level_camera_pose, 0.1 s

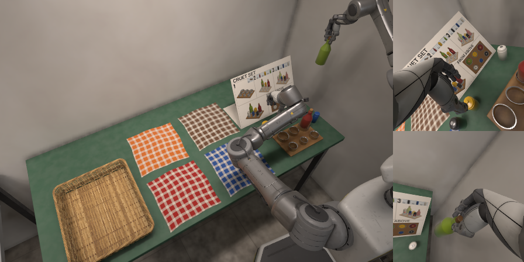R 651 723 1160, 0 100 -4, 1 4 100, 13, tips 16 33 134, 26 62 135, 6 63 135, -11 58 131. L 403 988 940, 0 100 1, 12 1 -99, 69, tips 12 -8 134, 25 -93 135, 7 -93 135, -11 -94 131. Base. Camera 1165, -1 78 63, 100 1 0
R663681540500600496501504600013t500500500i500500500m500500500r500500500 L601747485500600501512501401069t500500500i500500500m500500500r500500500 B500500500

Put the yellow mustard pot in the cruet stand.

R663680540500600496501504600001t493519493i498490496m500492496 L595752484500600500516500401069r500501500
